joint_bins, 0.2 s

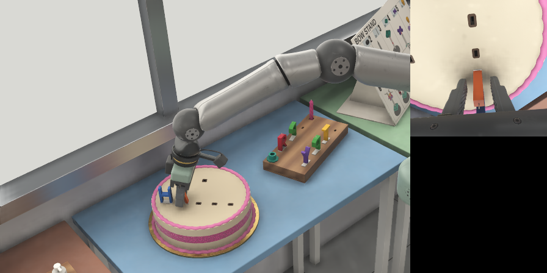R joints -53 65 13 48 -18 57 23, 443 634 878, 15 14 -98, -69 73 0, 34. Torso joints 523. Camera -624 1233 1882, 69 -45 -56, -60 -80 -10

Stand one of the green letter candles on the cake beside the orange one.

128 122 129 126 129 135 127 79 128
